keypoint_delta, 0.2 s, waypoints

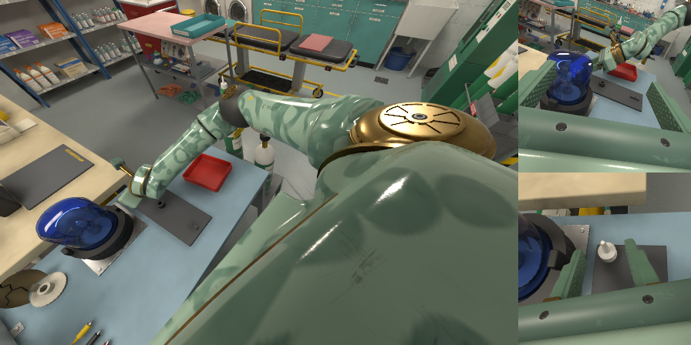R -423 504 275, -74 64 20, 28 1 96, 48. L -464 336 -40, 25 7 97, 97 -4 -25, 110. Base. Camera 574, 0 82 58, 100 0 0

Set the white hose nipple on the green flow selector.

R494517501502500503500500495 L500500500 B500500500
